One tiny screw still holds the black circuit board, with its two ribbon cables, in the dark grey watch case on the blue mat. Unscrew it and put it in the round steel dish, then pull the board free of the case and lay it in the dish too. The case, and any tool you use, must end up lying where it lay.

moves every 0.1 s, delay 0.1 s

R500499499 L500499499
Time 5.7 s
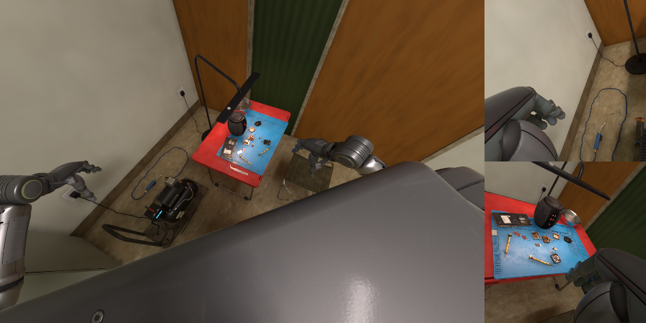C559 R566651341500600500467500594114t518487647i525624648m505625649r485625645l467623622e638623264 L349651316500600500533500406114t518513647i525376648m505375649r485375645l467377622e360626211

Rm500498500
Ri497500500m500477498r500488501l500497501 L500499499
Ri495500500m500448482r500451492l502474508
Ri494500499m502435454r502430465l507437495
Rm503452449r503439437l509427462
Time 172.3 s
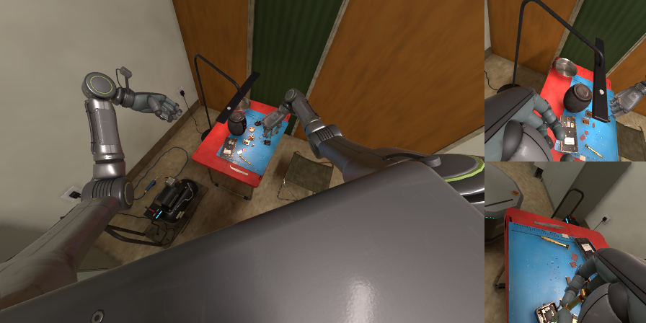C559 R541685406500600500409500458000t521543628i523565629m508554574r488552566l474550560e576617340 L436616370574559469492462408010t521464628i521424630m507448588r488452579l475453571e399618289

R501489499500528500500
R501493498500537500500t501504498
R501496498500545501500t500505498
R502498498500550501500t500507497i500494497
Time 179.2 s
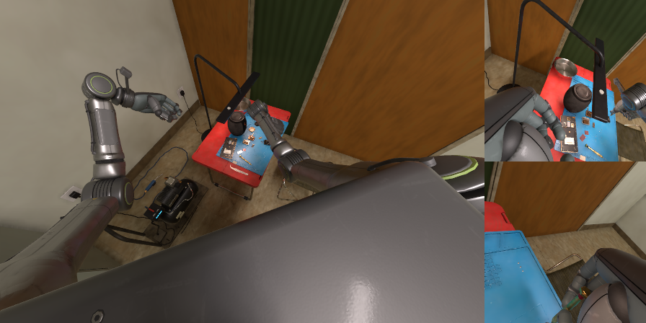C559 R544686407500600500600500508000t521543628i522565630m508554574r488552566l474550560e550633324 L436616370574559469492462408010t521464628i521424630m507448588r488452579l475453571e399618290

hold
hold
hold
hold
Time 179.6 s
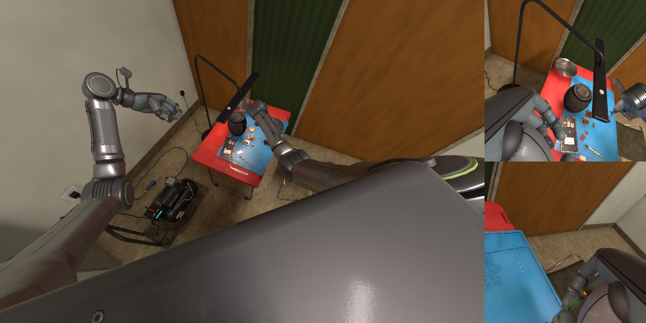C559 R544686407500600500600500508000t521543628i522565630m508554574r488552566l474550560e550633324 L436616370574559469492462408010t521464628i521424630m507448588r488452579l475453571e399618290

hold
R500499499500498500500
R500500500500489500500
R499500501500479500500
R499500501500470500500
R498500501501466500500t501508496i501492496
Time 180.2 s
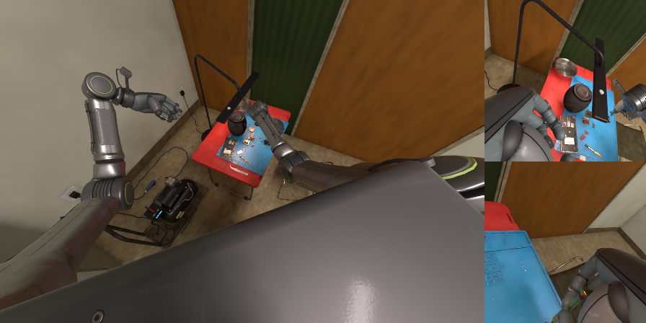C559 R544686407500600499599500516000t521543628i522565630m508554574r488552566l474550560e550635322 L436616370574559469492462408010t521464628i521424630m507448588r488452579l475453571e399618290

R499501501501464500500t502509495i502491495
R498501500501463500500t502510495i502490495
R498501500500463500500
R498501500500463500500
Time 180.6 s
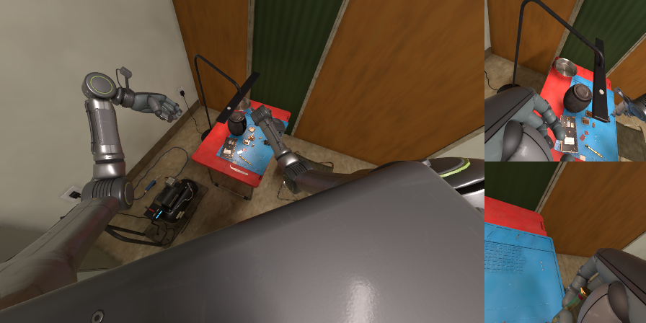C559 R544686408500600500584500554000t521543628i522565630m508554574r488552566l474550560e556642313 L436616371574559469492462408010t521464628i521424630m507448588r488452579l475453571e399618290

R498501500501463500500
R499501500501463500500
R498501499501463500500
R498501499501463500500
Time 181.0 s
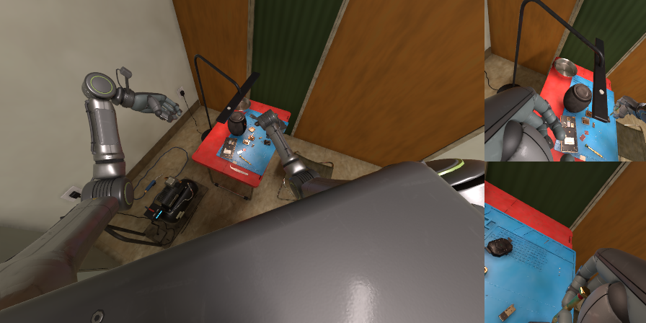C559 R543686408500600500557500582000t521543628i522565630m508554574r488552566l474550560e564645307 L436616371574559469492462408010t521464628i521424630m507448588r488452579l475453571e399618290

R498501499500464501500
R498501499500464501500
R499501499500463501500
R498501498501463501500
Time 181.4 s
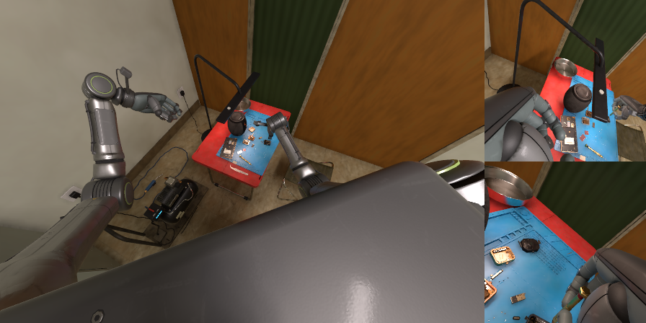C559 R542686408501600500527500596000t521543628i522565630m508554574r488552566l474550560e570645305 L436616371574559469492462408010t521464628i521424630m507448588r488452579l475453571e399618290

R499501498501463501500
R499501498501463501500
R499501498500463501500
R499501498500463501500
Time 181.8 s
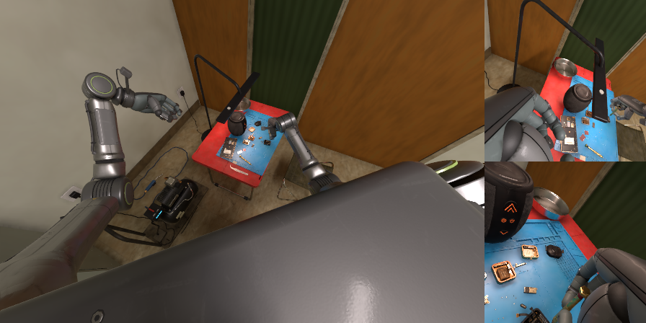C559 R542686408500600500488500599000t521543628i522565630m508554574r488552566l474550560e579644304 L436616371574559469492462408010t521464628i521424630m507448588r488452579l475453571e399618290

R499501498500464501500
R499501498500464501500
R499501498500464501500
R499501498500463501500
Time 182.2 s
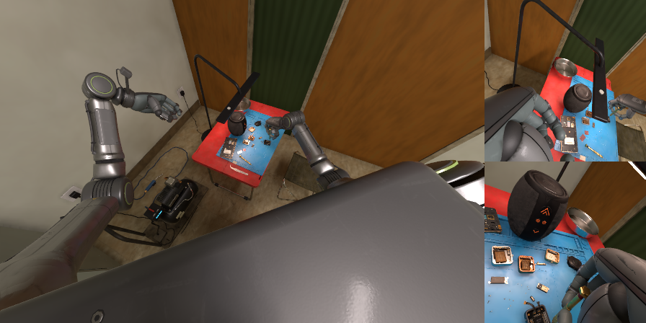C559 R541686407500600500447500585000t521543627i522565630m508554574r488552566l474550560e588639309 L436616371574559469492462408010t521464628i521424630m507448588r488452579l475453571e399618290

R499501498500463501500
R500500498500463500500
R500501498500463501500
R499501497500463501500
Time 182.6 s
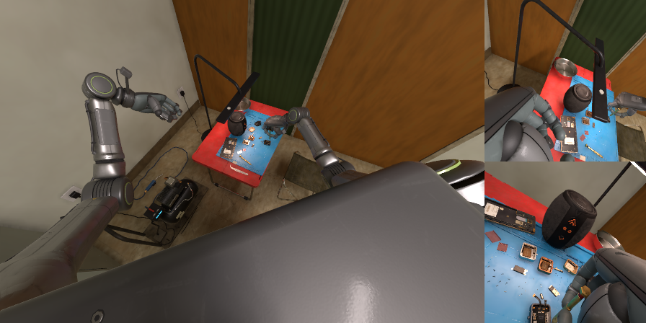C559 R541686407500600500422500563000t521543627i522565630m508554574r488552566l474550560e590636314 L436616371574559469492462408010t521464628i521424630m507448588r488452579l475453571e399618290

R500500497500463501500
R500500497500463501500
R500501497500463500500
R500501497500463500500
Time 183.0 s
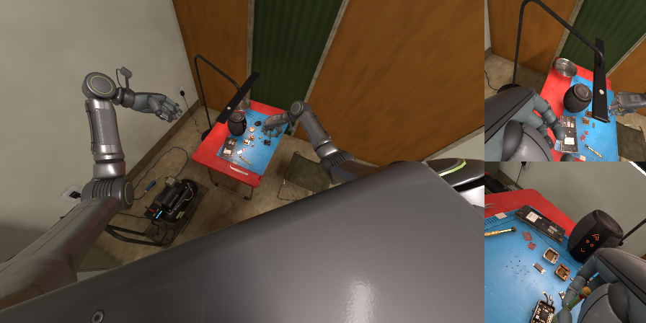C559 R541686406500600500404500528000t521543627i522565630m508554574r488552566l474550560e588630322 L436616371574559469492462408010t521464628i521424630m507448588r488452579l475453571e399618290

R500500497500463500500
R500500497500463500500
R500500497499463500500
R500500497499465500500
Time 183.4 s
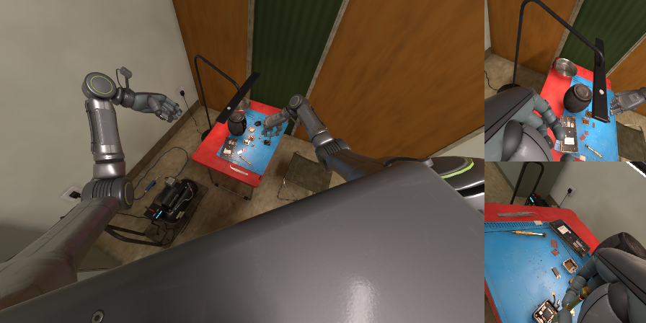C559 R541686406500600501401500490000t521543627i522565630m508554574r488552566l474550560e583624332 L436616371574559469492462408010t521464628i521424630m507448588r488452579l475453571e399618290

R499500497499474500500
R499500497
hold
hold
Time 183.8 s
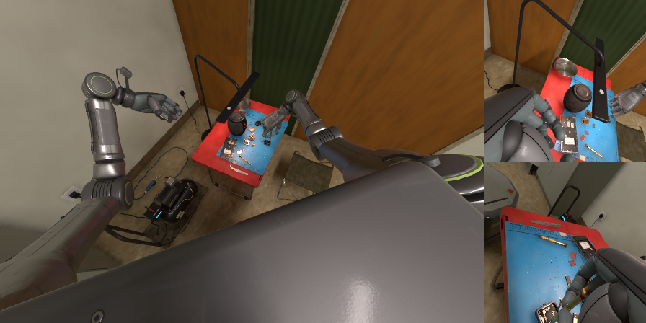C559 R541686405500600500408500460000t521543628i522565630m508554574r488552566l474550560e576618340 L436616371574559469492462408010t521464628i521424630m507448588r488452579l475453571e399618290

R500500498500499500500
hold
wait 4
R500499499
R500498499
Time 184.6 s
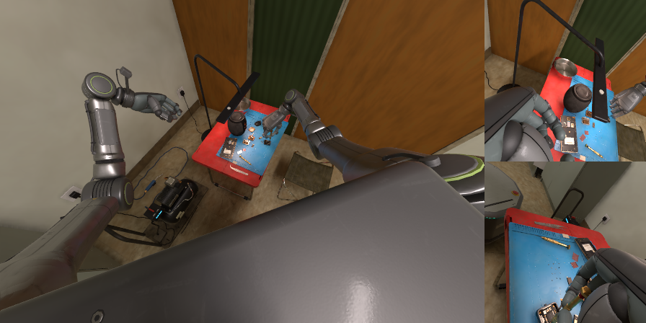C559 R541686405500600500409500459000t521543628i522565630m508554574r488552566l474550560e576618340 L436616370574559469492462408010t521464628i521424630m507448588r488452579l475453571e399618290

R500497499
R500495499
R500493499500501500500
R500489499500508500500
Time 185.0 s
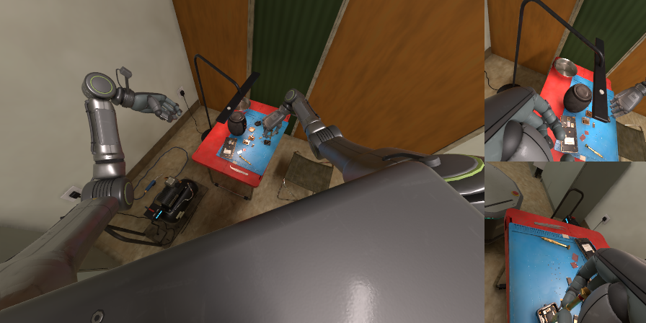C559 R541685405500600500409500459000t521543628i522564630m508554574r488552566l474550560e576618340 L436616370574559469492462408010t521464628i521424630m507448588r488452579l475453571e399618289

R500486499500516500500
R501488499500528500500t500509496i501491495
R501492499500537500500t500505498i501494497
R502496499500545500500i501495497
